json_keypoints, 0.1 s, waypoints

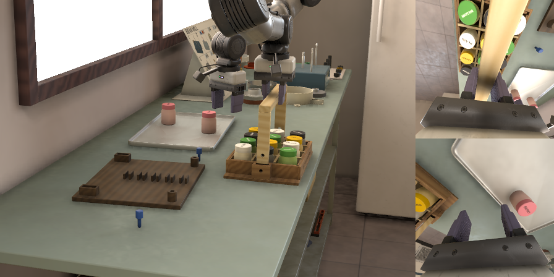R 138 -152 105, 0 0 -100, 98 -21 1, 60. L -69 -22 177, 1 -6 -100, 96 28 0, 27. Base. Camera -806 1523 539, 50 -83 -27, -85 -52 2
{"right": {"points": [137.0, -151.4, 225.2, 98.3, -143.5, 105.0, 176.8, -160.4, 105.4]}, "left": {"points": [-71.0, -15.1, 296.7, -46.6, -15.5, 176.9, -91.9, -28.9, 177.0]}, "base": [0.0, 0.0, 0.000]}

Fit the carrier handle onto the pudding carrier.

{"right": {"points": [137.0, -151.5, 225.2, 98.3, -143.2, 105.1, 176.6, -160.9, 105.4]}, "left": {"points": [-69.6, -15.4, 294.8, -58.5, -19.0, 174.9, -78.1, -24.7, 175.0]}}
